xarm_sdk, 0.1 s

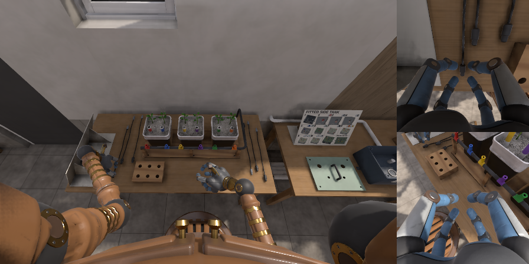R 402 -25 202, 43 61 -67, 30 -79 -53, 37, tips 0 -28 179, 28 0 179, 0 28 179, -28 0 179. L 484 584 52, 4 0 -100, 72 -70 3, 40, tips 0 30 179, 30 0 179, 0 -30 179, -30 0 179. Base. Head 0 57. Camera 102 2 1116, 54 0 -84, 0 -100 0
right.set_servo_cartesian([402.1, -25.1, 201.9, -141.8, -31.6, -1.7])
right.set_gripper_position(159)
right.move_thumb(0.0, -28.0, 178.7)
right.move_index(27.8, 0.1, 178.6)
right.move_middle(-0.4, 28.2, 178.6)
right.move_ring(-28.1, 0.4, 178.7)
left.set_servo_cartesian([484.4, 584.2, 52.0, 178.6, -1.6, 45.8])
left.set_gripper_position(175)
left.move_thumb(0.0, 30.3, 178.8)
left.move_index(30.1, 0.0, 178.9)
left.move_middle(0.0, -29.6, 178.7)
left.move_ring(-30.1, 0.0, 178.9)
base.move(0.0, 0.0, 0.0)
head.move(0.0, 57.2)

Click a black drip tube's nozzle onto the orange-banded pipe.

right.set_servo_cartesian([402.4, -24.9, 201.8, -141.9, -31.6, -1.6])
right.set_gripper_position(160)
right.move_thumb(0.0, -28.4, 178.2)
right.move_index(28.7, 0.1, 178.6)
right.move_middle(-0.3, 28.7, 178.4)
right.move_ring(-28.7, 0.0, 178.3)
left.set_servo_cartesian([484.5, 584.4, 47.8, 178.3, -1.7, 45.6])
left.set_gripper_position(178)
left.move_thumb(0.0, 30.6, 178.6)
left.move_index(30.4, 0.0, 179.0)
left.move_middle(0.0, -29.7, 179.0)
left.move_ring(-30.4, 0.0, 179.0)
base.move(0.1, -0.1, 0.0)
